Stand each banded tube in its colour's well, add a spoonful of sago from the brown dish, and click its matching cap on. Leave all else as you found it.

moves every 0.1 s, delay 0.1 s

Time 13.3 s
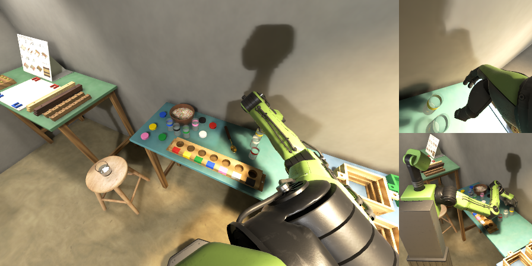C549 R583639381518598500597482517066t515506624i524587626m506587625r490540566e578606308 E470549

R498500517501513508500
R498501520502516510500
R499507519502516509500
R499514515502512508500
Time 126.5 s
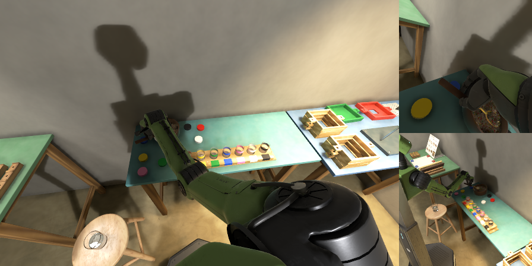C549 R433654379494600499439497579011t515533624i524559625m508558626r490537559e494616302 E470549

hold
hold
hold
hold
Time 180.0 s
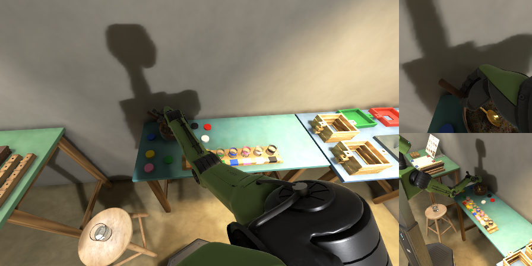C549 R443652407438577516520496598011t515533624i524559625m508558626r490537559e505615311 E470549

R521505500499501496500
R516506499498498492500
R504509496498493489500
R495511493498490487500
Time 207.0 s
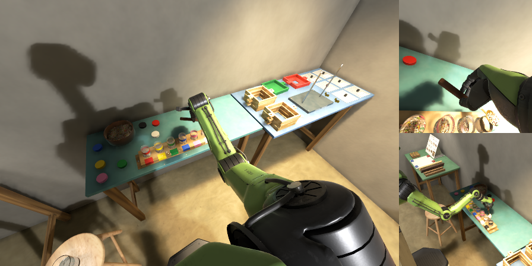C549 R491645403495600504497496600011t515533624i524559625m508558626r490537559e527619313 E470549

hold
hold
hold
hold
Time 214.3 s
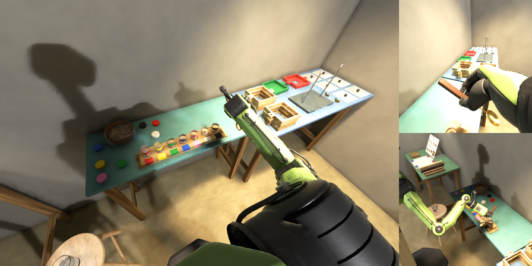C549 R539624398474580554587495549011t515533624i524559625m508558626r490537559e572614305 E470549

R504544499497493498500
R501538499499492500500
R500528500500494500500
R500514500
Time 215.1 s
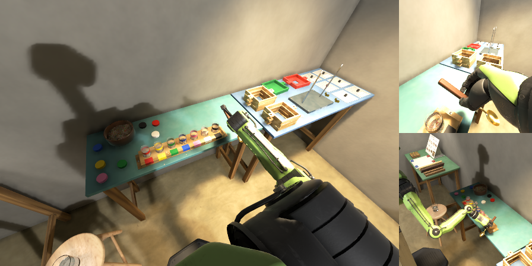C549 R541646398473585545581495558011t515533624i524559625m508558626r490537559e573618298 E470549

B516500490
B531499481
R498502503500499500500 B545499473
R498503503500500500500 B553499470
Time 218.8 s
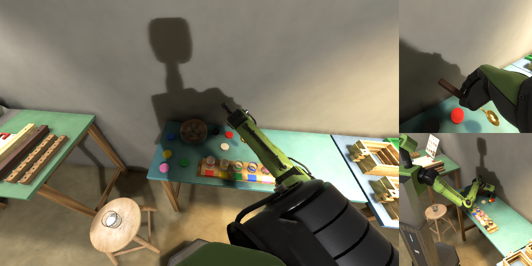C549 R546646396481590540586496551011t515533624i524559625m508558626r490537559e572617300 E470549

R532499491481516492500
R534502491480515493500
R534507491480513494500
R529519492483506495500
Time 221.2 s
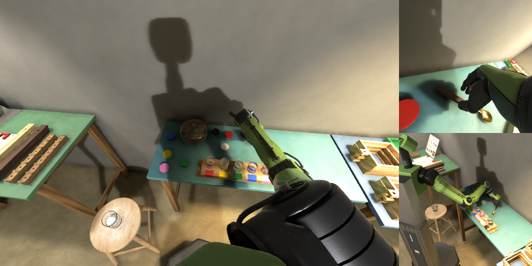C549 R568664389503600499588498547030t515524624i525569625m508569626r490538560e567616306 E470549

R467484513500482501500m499518500
R461493515500476501500
R459497516501475501500r500501501
R461501515501478501500
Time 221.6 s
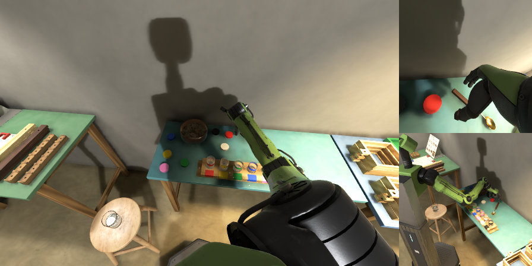C549 R554658395501600499573500569071t515504624i524590626m507590626r490540565e563616308 E470549

R467503513500483501500
R479508509500489501500r500500501
R490512504500493501500
R497510501
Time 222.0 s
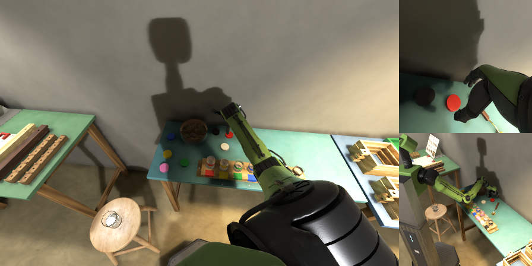C549 R543660399500600499556500583072t515503624i524590626m507590625r490540566e556618309 E470549

hold
hold
hold
R498512499500497500500t500505500i500497500m500495500
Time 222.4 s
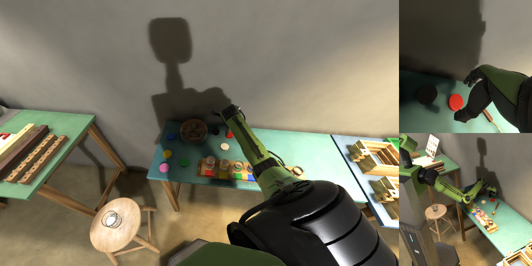C549 R542662399500600500554500584072t515503624i524590626m507590625r490540566e555619309 E470549

R497523498500494500500
R498528498500493500500t500505500m500495500
R500524499501494500500t500505500i500497500m500495500
R500515500t500505500i500497500m500495500
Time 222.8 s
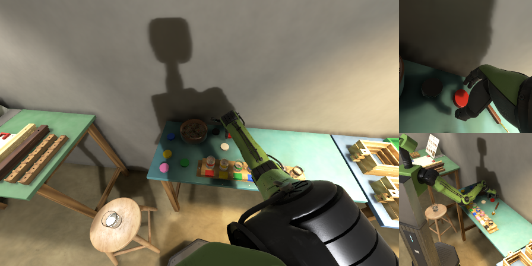C549 R541671399500600499548500588063t515508624i524588626m507585625r490540566e555620307 E470549

Rt500504500i500497500m500495500
R499500500500500500500t500504500i500497500m500495500
Rt500504500i500497500m500495500
Rt500504500i500496500m500495500
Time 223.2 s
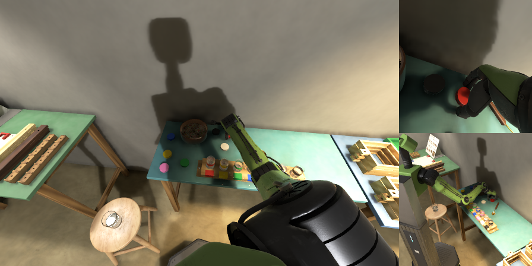C549 R541673399500600500546500589053t515513624i523584626m507579626r490540566e554621306 E470549

Rt500504500i500496500m500495500
Rt500504500i500496500m500495500
Rt500504500i500495500m500494500
Rt500499500i500495500m500499500
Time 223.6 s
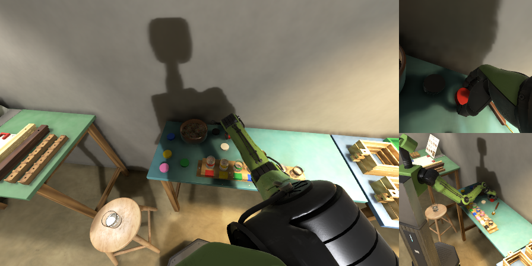C549 R541673399500600500546500589045t515517624i523579626m507574626r490540566e554621306 E470549

Ri500494500
Ri500494500
Ri500494500
Ri500493500
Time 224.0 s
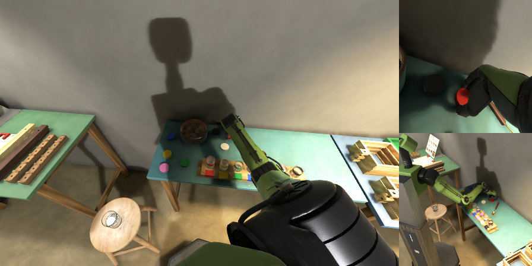C549 R541673399500600500546500589043t515515624i524572626m507573626r490540566e554621306 E470549

Rt500507499i500497499m500496499r500500499
Rt501516498i499495498m499493498r500500497
Rt502523496i499492497m499490497
R500498500t502518497m500492498r500500497
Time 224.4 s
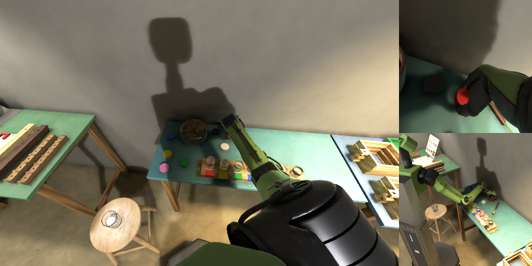C549 R541673399500600500546500589039t515517624i524571625m506571625r490540564e554621306 E470549

R500489500500502500500t501516497r500500497
R500478500500505500500
R500465500500507500500r500500497
R499456498500508500500
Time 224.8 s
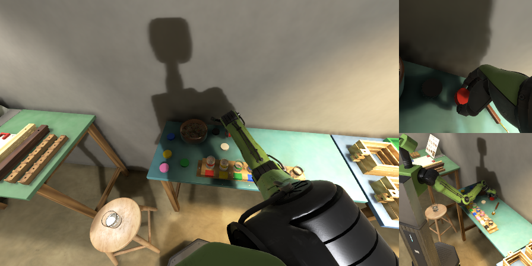C549 R541667399500600500550500587039t515517624i524571625m507571625r490540561e555620307 E470549

R494454490501505499500t501517497r500501497
R489460480502501499500t501519496i498490498m499491497r500501497
R483473467503494498500t501522495i498489497m499490496
R477484458503486497500t502523495r500501498
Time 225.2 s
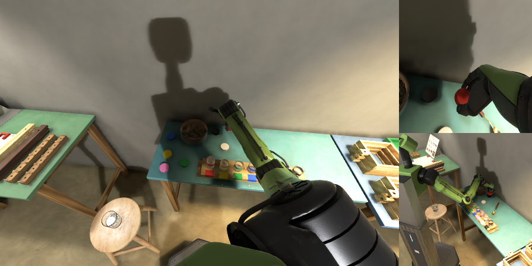C549 R538649393501600503554497584038t515518624i524571625m506571625r490541557e558619307 E470549

R473494452504480497500i499488497
R472499450505477498500r500502499
R472502450505476498500
R472502452505476499500
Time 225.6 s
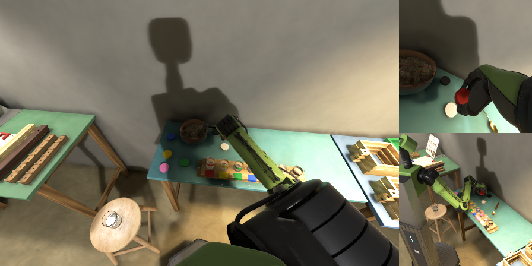C549 R528646374503599511528489595038t515518624i524570625m506571625r490543556e566624294 E470549

R472502453505476500500
R473502454505476500500
R476502457504478500500
R479503462504481500500
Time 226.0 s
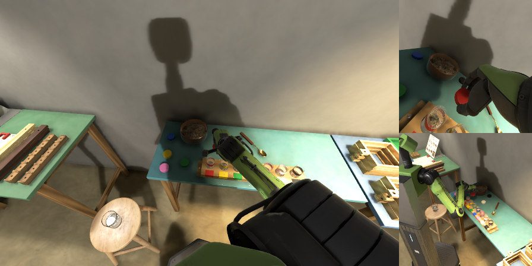C549 R517646353499598519491480598038t515518624i524570625m506571625r490543556e574627274 E470549

R484506472503486501500
R489509482501491501500
R494507491t500519496i498490498m501492498
R497504496500498500500t500515497i499492498m501493498
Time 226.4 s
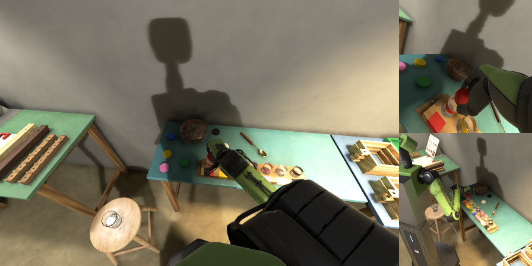C549 R512648345495598522477478595038t515518624i524570625m506571625r490543556e575627266 E470549

hold
Rt500516497m500493498
Ri499492499
R500500500
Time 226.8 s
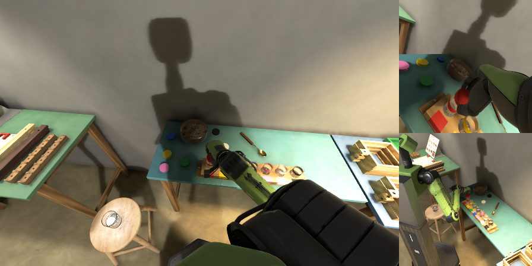C549 R512649345495597522476478594039t514517624i524570625m507571625r490543556e575628265 E470549

R500501500
R499504500500499500500
R498508500
R499509500500499500500
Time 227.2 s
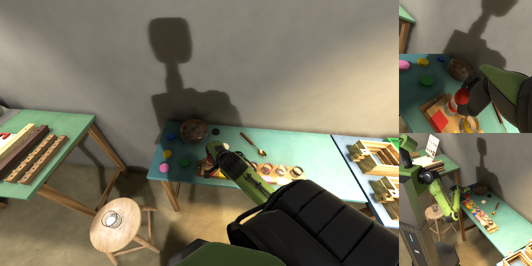C549 R511650345495597522475478594039t514517624i524570626m507571625r490543556e575628264 E470549

R499507500500499500500
R499505502t502516497i498492498
R499503504500501500500
R499502504497503500500
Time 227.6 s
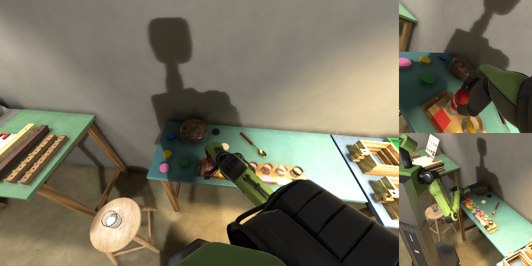C549 R511653345494598521474478594039t514517624i524570626m507571625r490543556e574628263 E470549

R499503503495505499500
R499502502493507498500
R500501501492508498500
R500501501492508499500
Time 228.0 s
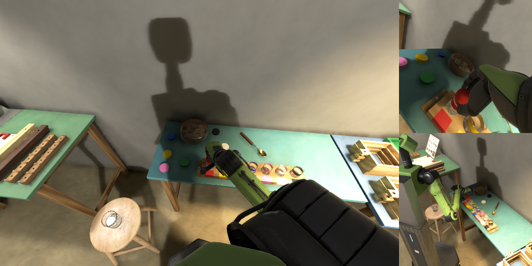C549 R511654346497599514482486597039t515517624i523571626m507571625r490543556e569631265 E470549

R500501501492508499500
R500501501492508499500
R500501501493507499500
R500501501495505499500
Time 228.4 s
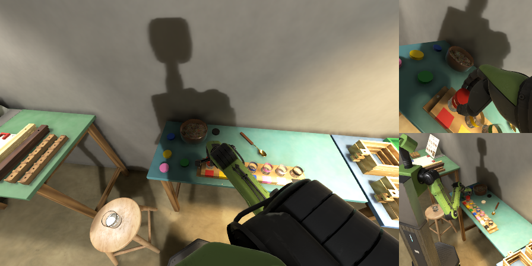C549 R511654346500600502493497600039t515517624i523571626m507571625r490543556e562633270 E470549

hold
hold
R500503500500499500500t502518497i499491498m500492498
R500507500t502520496i499490497m500491497
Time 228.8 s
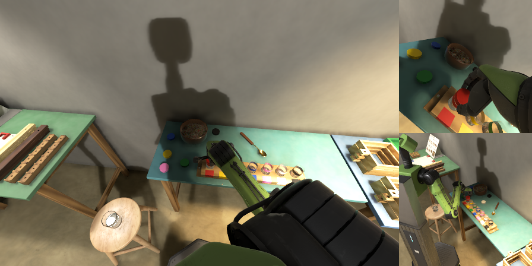C549 R511655346500600499496501600039t515517624i523571626m507571625r490543556e559634272 E470549

R500510500500498500500
R500511499t502522495
R501511500t503525494i498489497m499490497
R502509500t503527493i498487497m499488496
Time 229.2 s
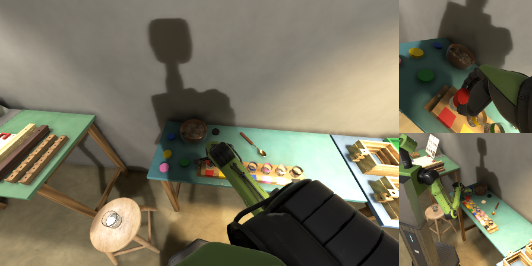C549 R511656347500600500494500600038t515518624i524570625m507571624r490543556e560634271 E470549

R502503500499501500500t503528493i499486497
R502497500499502500500
R501493500499502500500m500487497
R500489500500502500500t502525494i498488497m500489497
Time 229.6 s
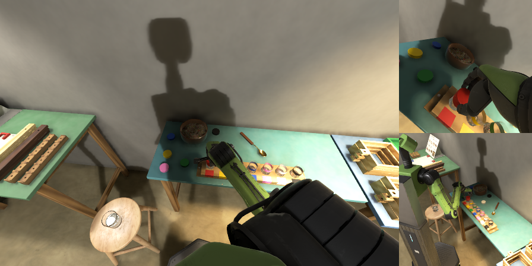C549 R511655346500600500496500600037t515518624i525570625m506571624r490543556e560634271 E470549

R500491500t502519497i498490498m500491498
R500495500t502519496
hold
Rm500491497
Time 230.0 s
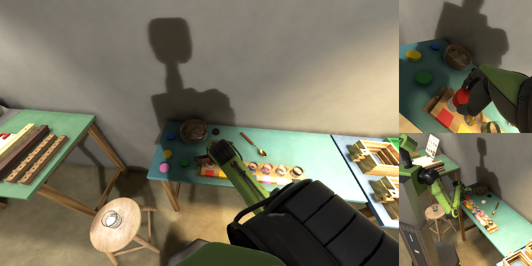C549 R511653346500600500497500600038t515518624i524570625m506571625r490543556e560634272 E470549

hold
hold
hold
hold
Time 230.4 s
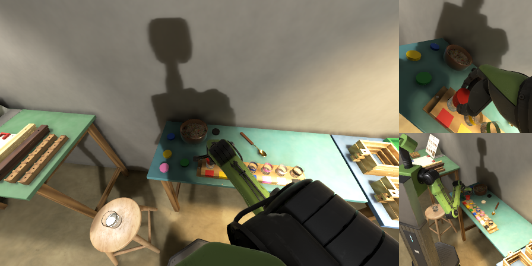C549 R511653346500600500497500600038t515518624i524570625m506571625r490543556e560634273 E470549

R500506500500499500500
R500511499
R500509499500499500500
hold
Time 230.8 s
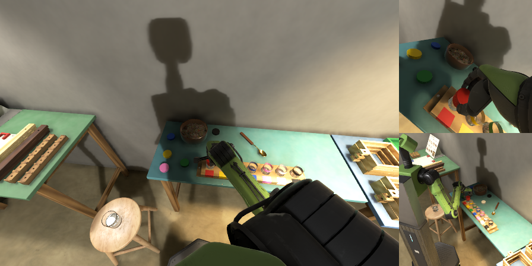C549 R511656346500600500496500600038t515518624i524571625m506571625r490543556e560634271 E470549

hold
hold
hold
hold
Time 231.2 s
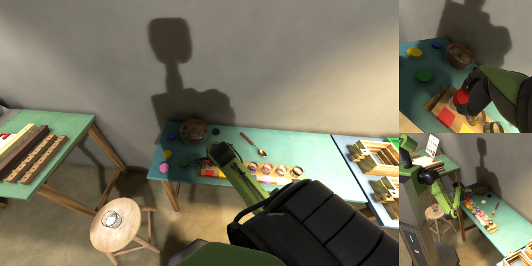C549 R511656346500600500496500600038t515518624i524570625m506571625r490543556e560634271 E470549

Rt500516498i499491498m500492498
Rt500506499i499497499m500497499
R499499500t500499500i500501500m500501500
Rt500499500i500502500m500502500
Rt500498500i500503500m500503500
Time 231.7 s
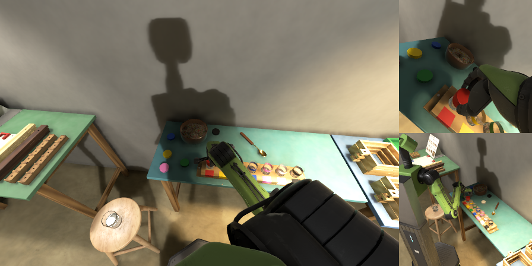C549 R511656346500600500496500600040t515516624i524571625m506572625r490543556e560634271 E470549

Rt500497500i500504500m500504500
Rt500490500i500513500m500512500r500498504
Rt500487500i500516500m500516500r500497506
Rt500491500r500498508
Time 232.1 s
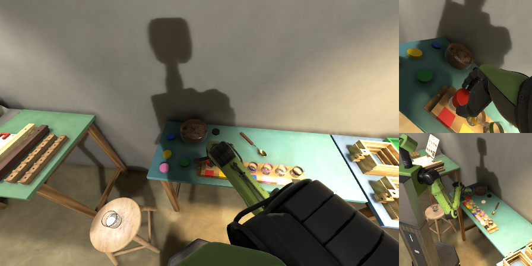C549 R511655346500600500496500600051t515512624i524577626m506578625r490543556e560634271 E470549

hold
Rr500500504
hold
hold
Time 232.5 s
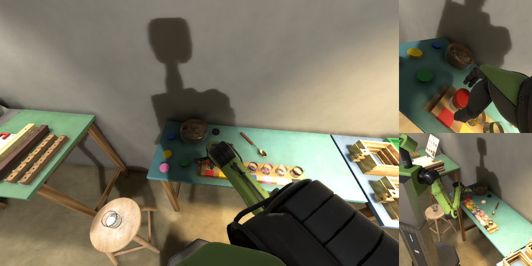C549 R511655346500600500496500600072t515503624i524590625m506590625r490540565e560634271 E470549

Rr500500501
hold
R500499500
R500498500
R500491500500501500500
R500483500500503500500
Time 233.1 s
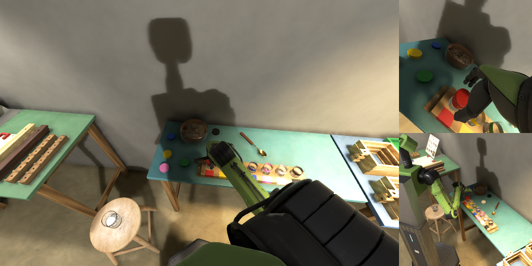C549 R511655346500600500496500600072t515503624i524590625m506590625r490540566e560634271 E470549

R496481503
R491485508500500500500
R481491517500495500500
R471496526500491499500
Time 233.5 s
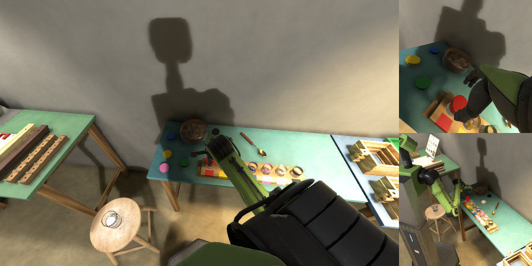C549 R507648350500600500496500600072t515503624i524590625m506590625r490540566e553634278 E470549

R462499534500489500500
R458500538500488500500
R456500540500488500500
R455500540500489500500
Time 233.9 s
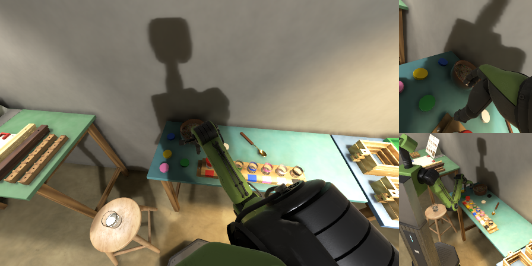C549 R493648363500600499481501598072t515503624i524590625m506590625r490540566e539634286 E470549

R455500540501489501500
R456500540501490500500
R456500540501491500500
R456500540501492501500
